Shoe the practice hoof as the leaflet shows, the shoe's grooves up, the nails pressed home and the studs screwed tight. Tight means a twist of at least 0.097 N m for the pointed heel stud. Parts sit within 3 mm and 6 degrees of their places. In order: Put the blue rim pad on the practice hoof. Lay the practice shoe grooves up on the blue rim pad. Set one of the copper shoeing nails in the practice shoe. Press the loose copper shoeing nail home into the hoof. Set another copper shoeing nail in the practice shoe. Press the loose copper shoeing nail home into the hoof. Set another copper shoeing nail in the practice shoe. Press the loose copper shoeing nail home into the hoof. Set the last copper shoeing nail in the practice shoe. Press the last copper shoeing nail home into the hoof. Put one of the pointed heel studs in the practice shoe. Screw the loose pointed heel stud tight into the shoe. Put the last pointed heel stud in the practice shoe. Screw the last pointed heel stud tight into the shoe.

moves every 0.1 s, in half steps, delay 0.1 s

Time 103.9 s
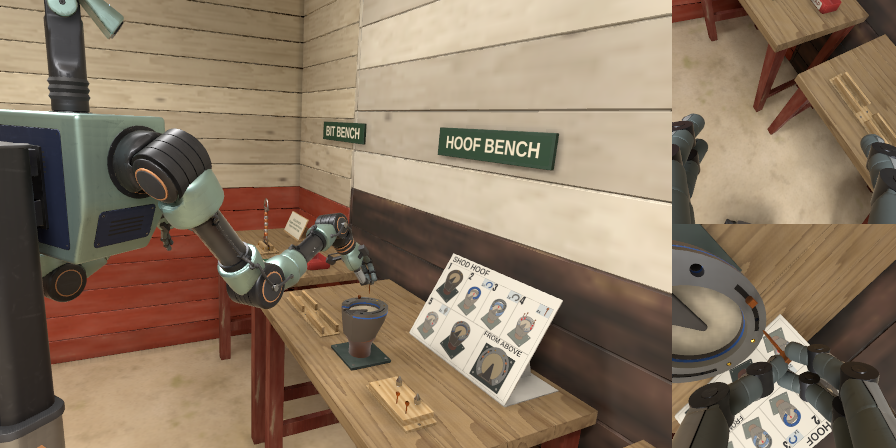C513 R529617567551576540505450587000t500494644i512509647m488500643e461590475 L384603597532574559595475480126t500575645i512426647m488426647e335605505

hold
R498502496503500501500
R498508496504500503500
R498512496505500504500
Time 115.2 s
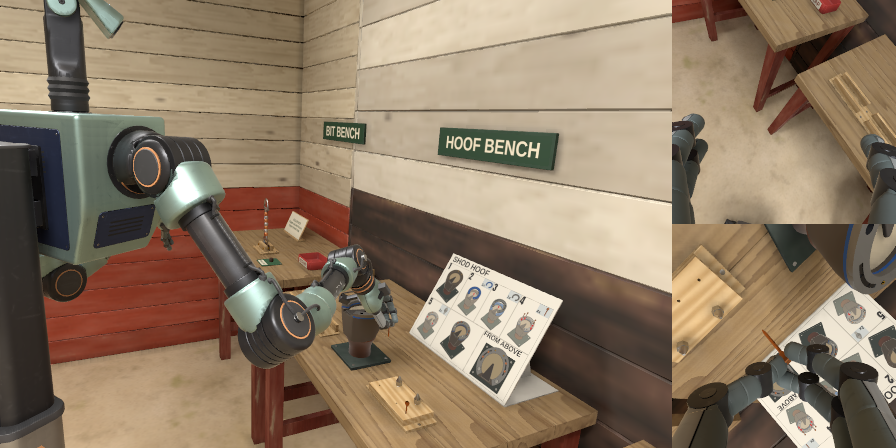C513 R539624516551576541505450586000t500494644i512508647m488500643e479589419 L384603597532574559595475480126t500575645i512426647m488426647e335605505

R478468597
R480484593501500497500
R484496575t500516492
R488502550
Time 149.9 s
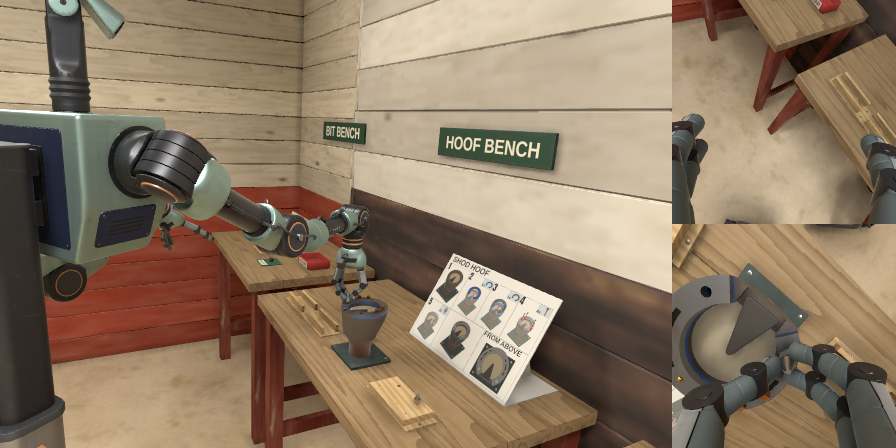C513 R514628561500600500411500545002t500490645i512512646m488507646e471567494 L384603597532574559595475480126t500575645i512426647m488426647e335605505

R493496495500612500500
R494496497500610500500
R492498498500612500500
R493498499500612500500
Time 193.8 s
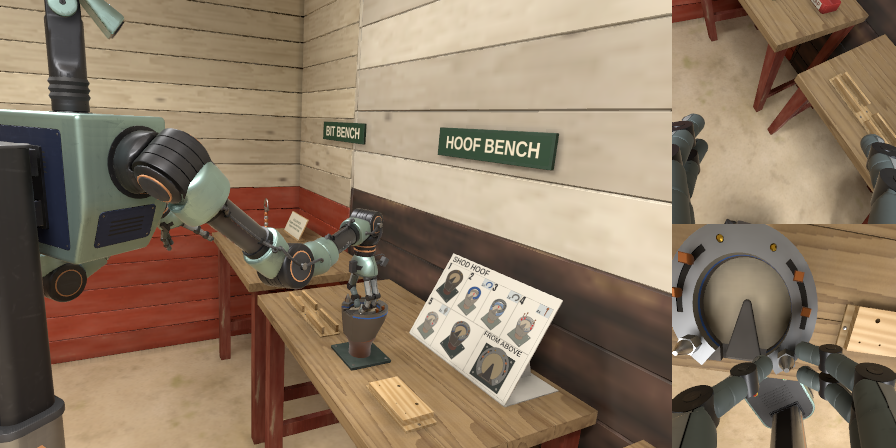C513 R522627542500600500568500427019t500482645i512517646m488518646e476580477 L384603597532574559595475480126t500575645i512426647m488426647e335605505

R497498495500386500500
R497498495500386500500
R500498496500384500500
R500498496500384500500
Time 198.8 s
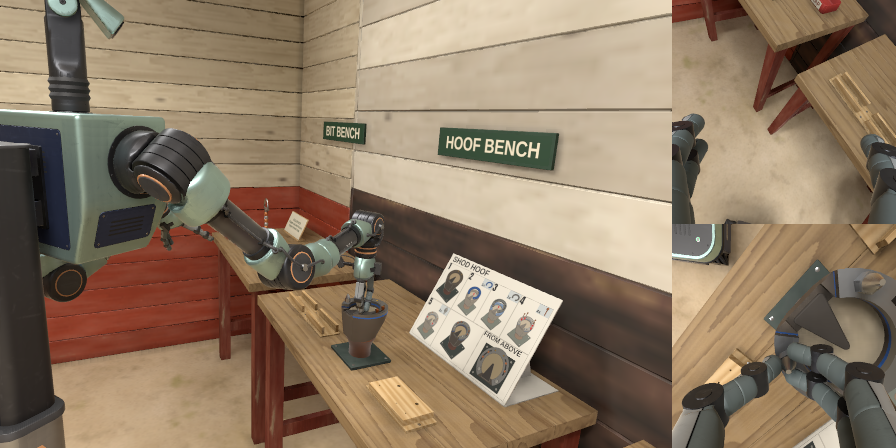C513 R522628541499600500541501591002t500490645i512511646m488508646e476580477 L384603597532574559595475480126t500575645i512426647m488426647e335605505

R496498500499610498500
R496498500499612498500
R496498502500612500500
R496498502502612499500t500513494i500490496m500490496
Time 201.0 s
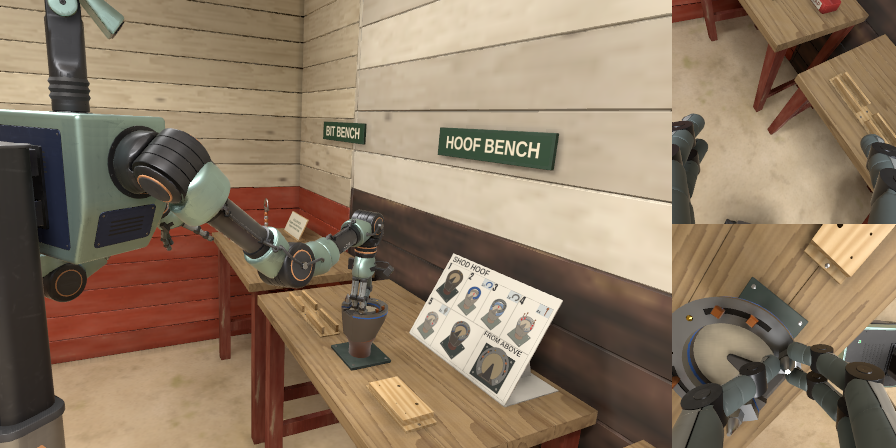C513 R523628542500600500462500408005t500488645i512512646m488509647e476579478 L384603597532574559595475480126t500575645i512426647m488426647e335605505

R496494497499448498500t500497500i500504500m500504500
R496494497500412500500t500495500i500505500m500507500
R495498498500392500500i500503500m500508499
R496498497502386499500t500497500m500505500
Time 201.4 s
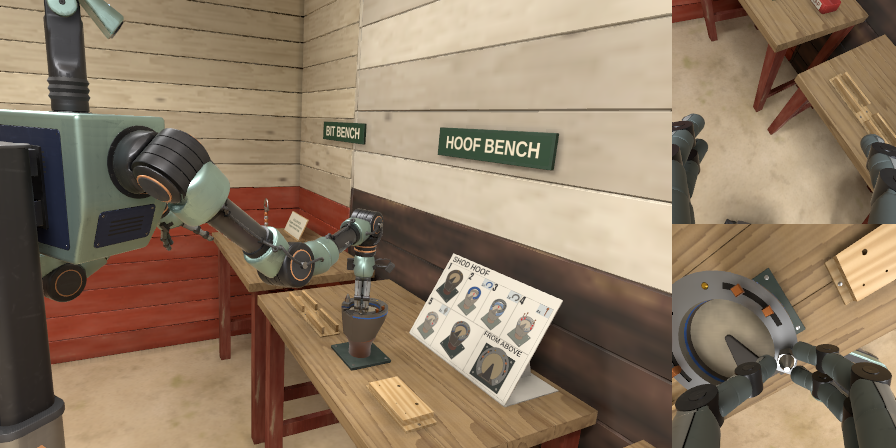C513 R522627542500600500503500400014t500484645i512516646m488514647e476579478 L384603597532574559595475480126t500575645i512426647m488426647e335605505

R494500497500386500500m500502500
R495498496500386500500
R495496496500384500500m500499500
R497496495500386500500
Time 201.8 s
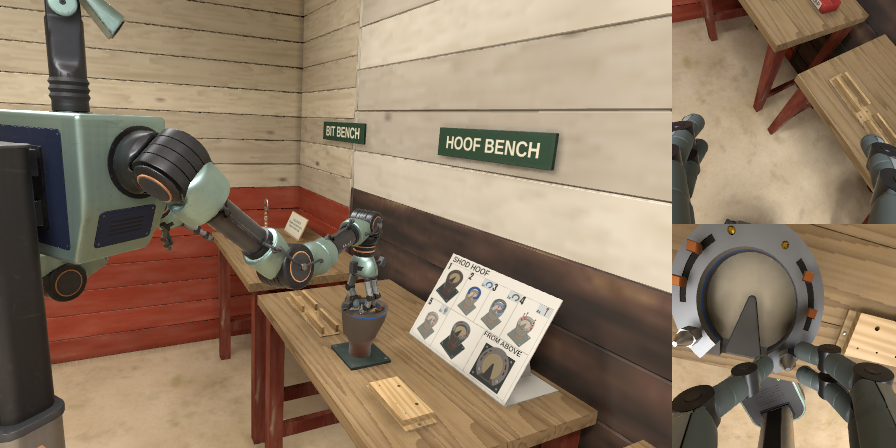C513 R522628542500600500574500433018t500482645i512517646m488518647e476580477 L384603597532574559595475480126t500575645i512426647m488426647e335605505

R498498496500388500500
R498498496500386500500
R499498494500388500500
R499498494500388500500
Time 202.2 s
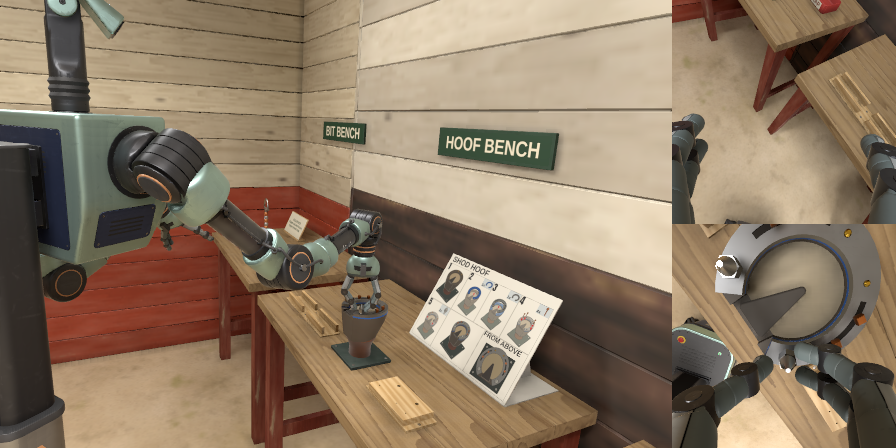C513 R522628541500600500600500506017t500482645i512517646m488517647e476580477 L384603597532574559595475480126t500575645i512426647m488426647e335605505

R500498496500386500500
R501498497500388500500
R501498497500388500500
R501498497500388500500
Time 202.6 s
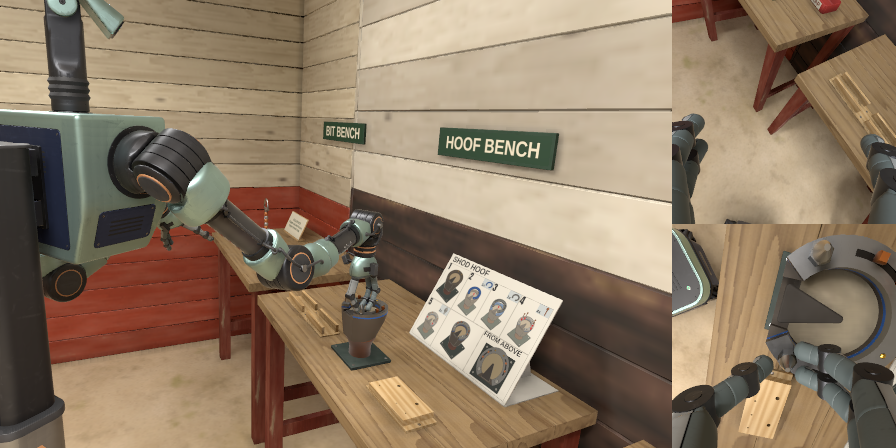C513 R522628541500600500565500576017t500482645i512517646m488517647e476580476 L384603597532574559595475480126t500575645i512426647m488426647e335605505

R501496497500388500500
R501496497500386500500
R502498499500388500500
R500500500500386500500
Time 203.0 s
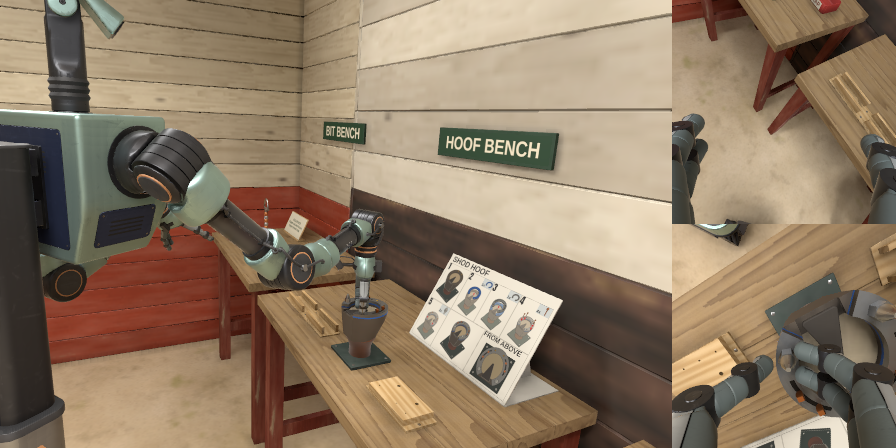C513 R523628541500600500490500600017t500482645i512517646m488517647e476580476 L384603597532574559595475480126t500575645i512426647m488426647e335605505

R500500500500388500500
R500500500500388500500
R501498502500388500500
R499498503500386500500
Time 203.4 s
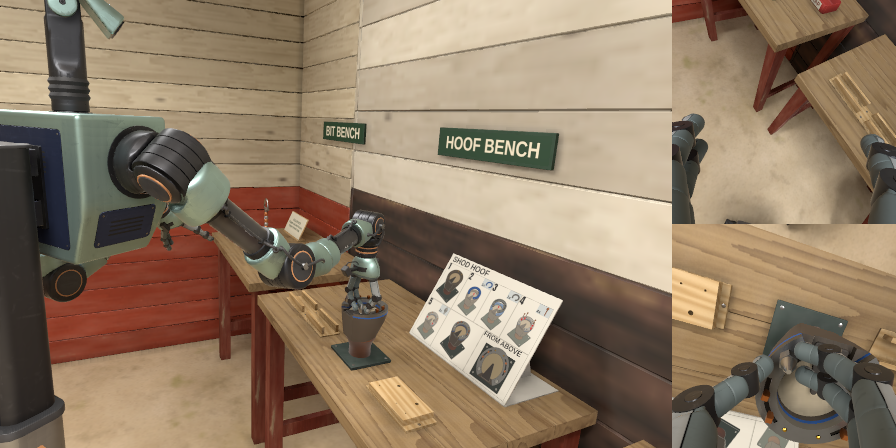C513 R523628541500600500423500563017t500482645i512517646m488517647e477580477 L384603597532574559595475480126t500575645i512426647m488426647e335605505

R499498503500386500500
R498500501500394500500
R497498499500432500500
hold
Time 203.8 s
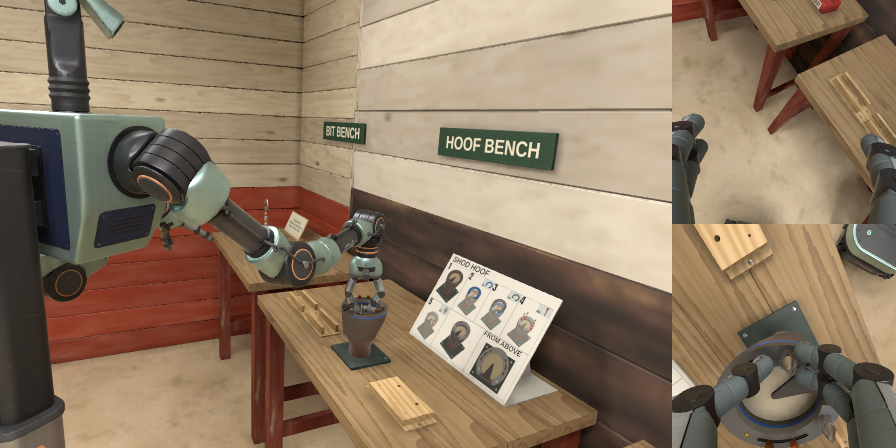C513 R523628542500600499401500489017t500482645i512517646m488517647e477579478 L384603597532574559595475480126t500575645i512426647m488426647e335605505

hold
hold
Rt500505500i500496500m500495500
hold
Rt500505500i500496500m500495500
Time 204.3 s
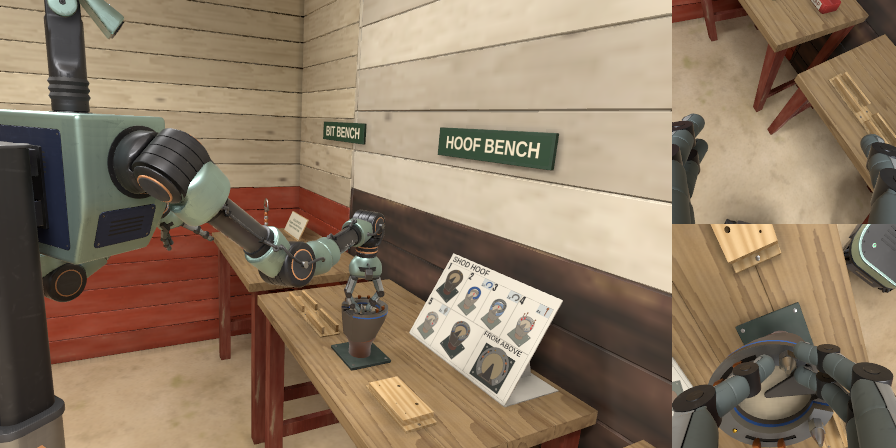C513 R523628542500600499401500488013t500485645i512515646m488515647e476579478 L384603597532574559595475480126t500575645i512426647m488426647e335605505

Rt500505500i500496500m500495500
Rt500505500i500495500m500495500
Rt500500499i500501500m500494500
Rt500499500i500501500m500494500
Rt500505498i500496499m500496498
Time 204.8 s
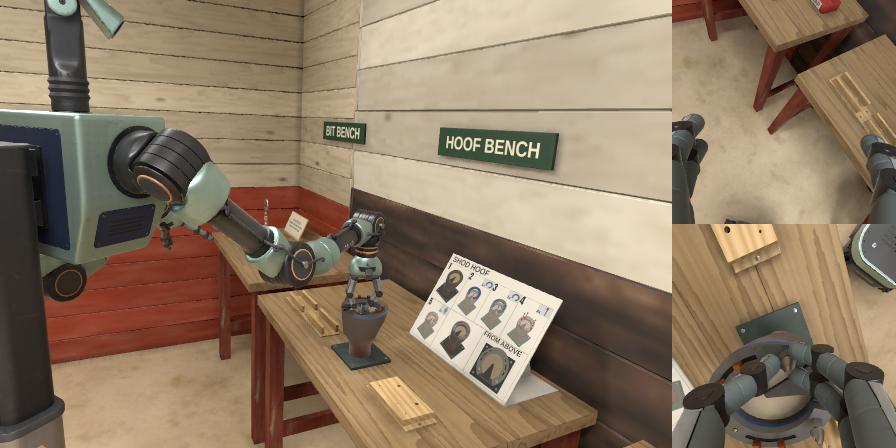C513 R523628542500600499401500488006t500488646i512512647m488510648e476579478 L384603597532574559595475480126t500575645i512426647m488426647e335605505

Rt500513495i500490497m500492496
Rt500516493i500488495m500490494
R499498498502510499500
R498498496502532499500i500490496m500489495
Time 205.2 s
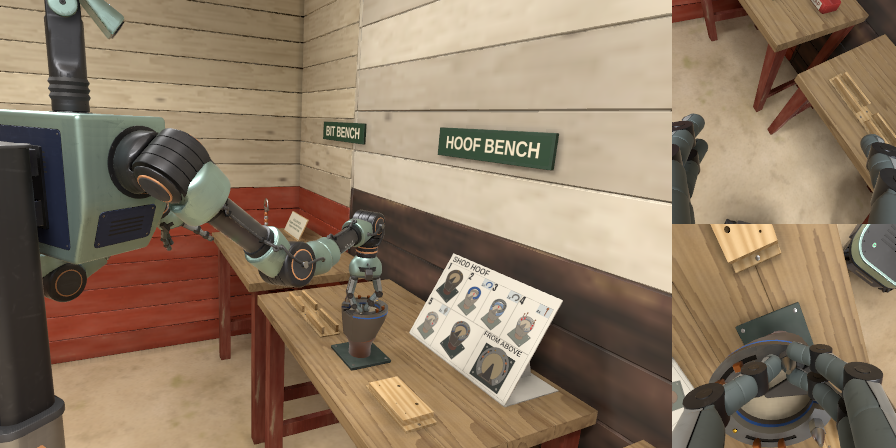C513 R523628542500600500400500490002t500490645i512510646m488509647e476579478 L384603597532574559595475480126t500575645i512426647m488426647e335605505

R498498496500560500500
R498498496500588500500
R497498495500604500500
R495498496500610500500
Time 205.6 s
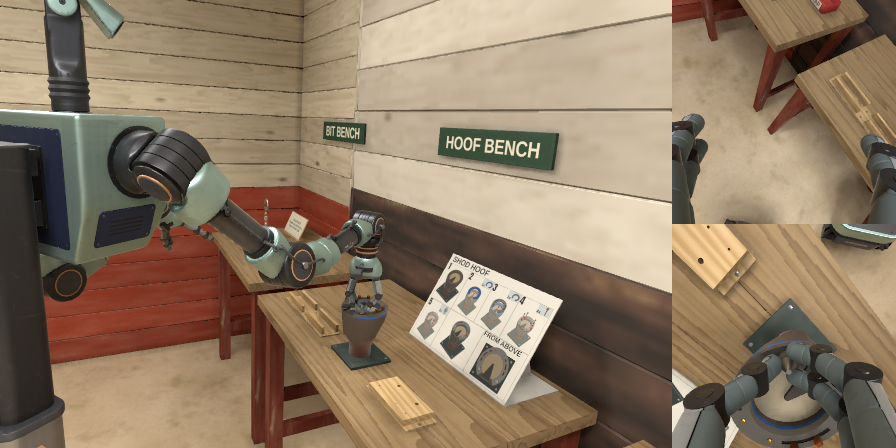C513 R523628541500600500406500535002t500490645i512510646m488509647e477579477 L384603597532574559595475480126t500575645i512426647m488426647e335605505

R495498496500610500500
R495498496500610500500t500515493i500488495m500488495
R496498497500612500500
R495498498500612500500t500517492i500487495m500487494
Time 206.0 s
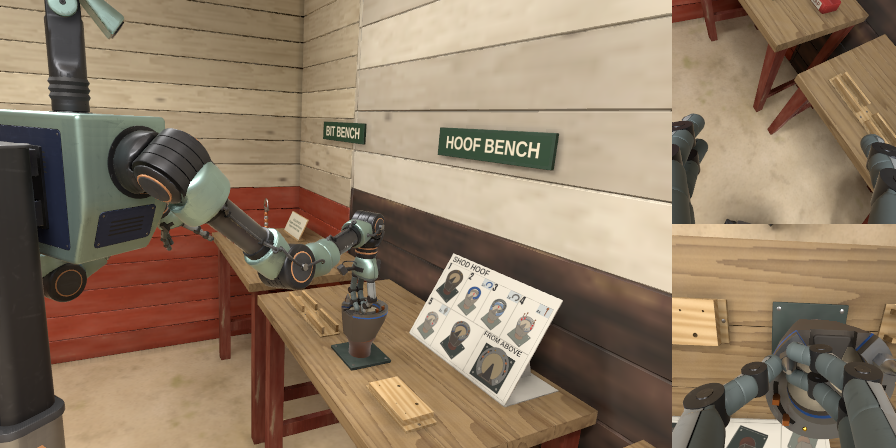C513 R523628541500600500457500590002t500490645i512510646m488509647e476580477 L384603597532574559595475480126t500575645i512426647m488426647e335605505

R495498498500612500500t500518491i500486494m500486494
R495498498500610500500t500513494i500490496m500490496
R496498500500608500500t500515493i500489495m500488495
R496498500500610500500t500513494i500490496m500489496
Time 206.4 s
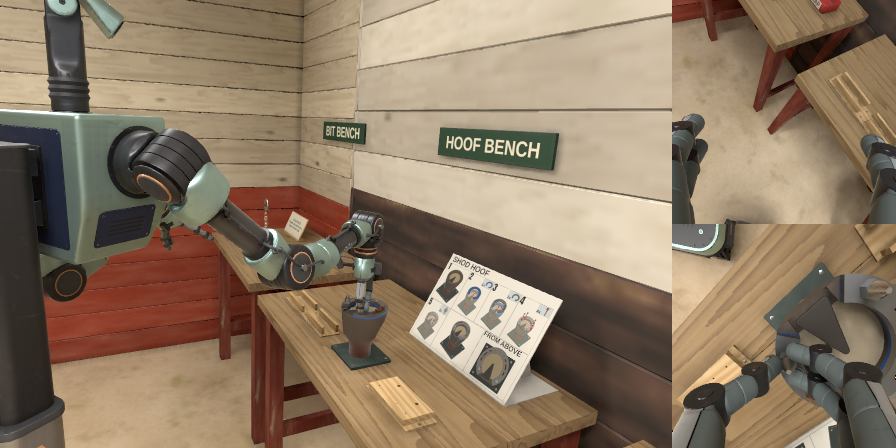C513 R522628541499600500534500594002t500490645i512510646m488509647e476580477 L384603597532574559595475480126t500575645i512426647m488426647e335605505

R496498500500610500500
R496498500500608500500t500514493m500489495
R498498501499610498500
R498498501499612498500
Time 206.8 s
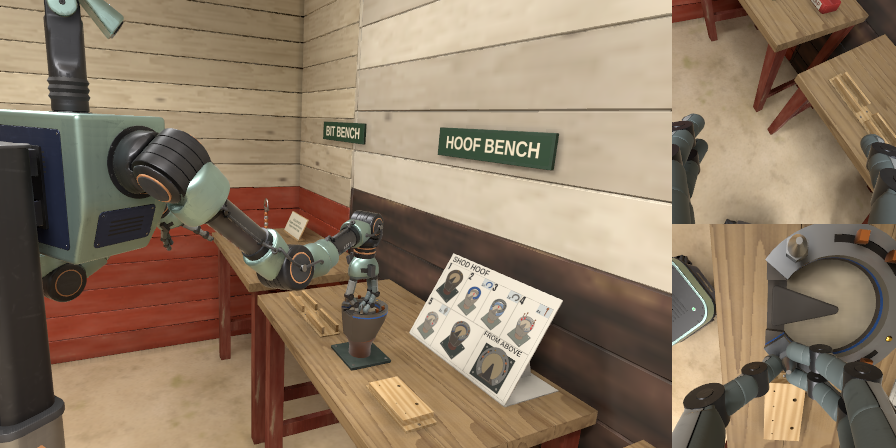C513 R522628541499600500590501544002t500490645i512510646m488509647e476580477 L384603597532574559595475480126t500575645i512426647m488426647e335605505

R498498501500612500500t500516492i500488495m500488494
R498498501502610499500t500517492m500487494
R500498500500610500500i500487495
R500498500500612500500
